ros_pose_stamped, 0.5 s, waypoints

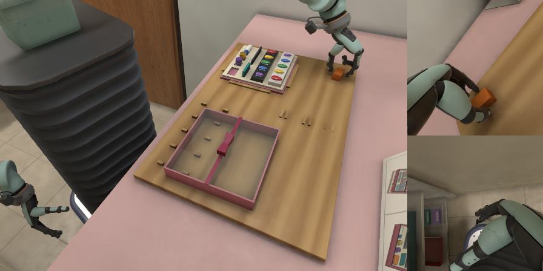R 135 -235 552, 67 57 -47, -5 -60 -80, 81, tips 13 -10 103, 18 89 104, 3 90 105. L 517 528 839, 0 0 -100, -99 -14 0, 21, tips 12 -16 104, 13 -63 105, 6 -37 63. Base. Camera 661 -176 1255, -47 48 -74, 74 68 -2
right_pose: {position: {x: 0.1355, y: -0.2354, z: 0.5516}, orientation: {x: -0.838, y: 0.182, z: -0.312, w: 0.409}}
right_gripper: {position: 0.0806}
right_thumb: {thumb_x: 0.0127, thumb_y: -0.0105, thumb_z: 0.1033}
right_index: {index_x: 0.0178, index_y: 0.0891, index_z: 0.1042}
right_middle: {middle_x: 0.0034, middle_y: 0.0897, middle_z: 0.1053}
left_pose: {position: {x: 0.5165, y: 0.5277, z: 0.8388}, orientation: {x: 0.756, y: -0.655, z: 0.002, w: 0.000}}
left_gripper: {position: 0.0207}
left_thumb: {thumb_x: 0.0123, thumb_y: -0.0164, thumb_z: 0.1040}
left_index: {index_x: 0.0129, index_y: -0.0626, index_z: 0.1053}
left_middle: {middle_x: 0.0056, middle_y: -0.0369, middle_z: 0.0626}
base: {forward: 0.0000, left: 0.0000, turn_left: 0.000}

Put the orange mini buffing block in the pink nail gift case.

right_pose: {position: {x: 0.1354, y: -0.2354, z: 0.5516}, orientation: {x: -0.838, y: 0.183, z: -0.312, w: 0.409}}
right_thumb: {thumb_x: 0.0126, thumb_y: -0.0103, thumb_z: 0.1033}
right_index: {index_x: 0.0178, index_y: 0.0890, index_z: 0.1043}
right_middle: {middle_x: 0.0034, middle_y: 0.0896, middle_z: 0.1053}
left_pose: {position: {x: 0.5164, y: 0.5279, z: 0.8385}, orientation: {x: 0.760, y: -0.650, z: 0.000, w: -0.002}}
left_gripper: {position: 0.0134}
left_thumb: {thumb_x: 0.0123, thumb_y: -0.0214, thumb_z: 0.1041}
left_index: {index_x: 0.0129, index_y: -0.0566, index_z: 0.1054}
left_middle: {middle_x: 0.0056, middle_y: -0.0369, middle_z: 0.0618}
base: {forward: 0.0000, left: 0.0002, turn_left: 0.000}
